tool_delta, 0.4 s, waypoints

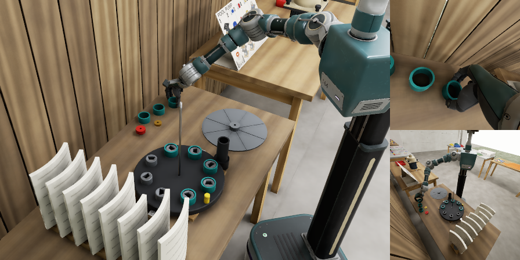R -51 1077 1477, -1 100 0, -52 0 85, 47, tips 15 13 124, 24 75 125, 6 76 125, -10 40 66, -22 39 59. Base. Camera 1801, 3 64 76, 100 -4 0

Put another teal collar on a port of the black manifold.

R501500491500499499483t501520497i499490498m500490498r500500495l501500496 B500500500
